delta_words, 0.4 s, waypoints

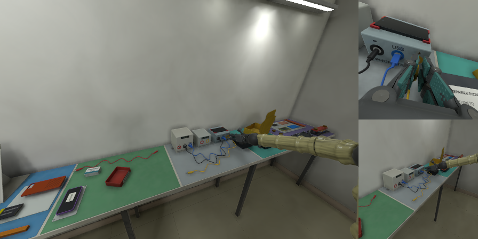R 465 564 904, -27 44 86, 95 0 30, 11. Camera 639, 0 40 92, 100 0 0

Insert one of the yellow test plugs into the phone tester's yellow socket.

R left 3 up 1 away 6 close 11
